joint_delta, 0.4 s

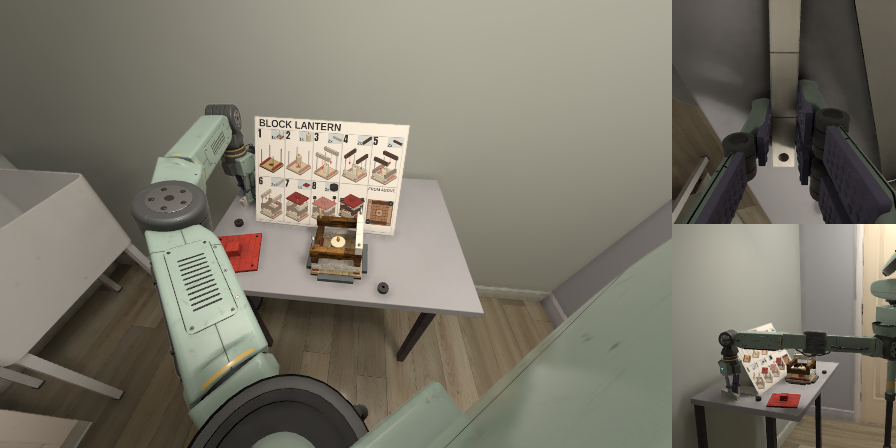R joints -13 100 99 42 76 91 28, 912 -99 847, 0 0 -100, -84 -54 0, 15. Torso joints 598. Base. Head -30 45. Camera 227 -41 1330, 61 -35 -71, -50 -87 0

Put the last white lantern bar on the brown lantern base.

R414544475623477516450495 E501500
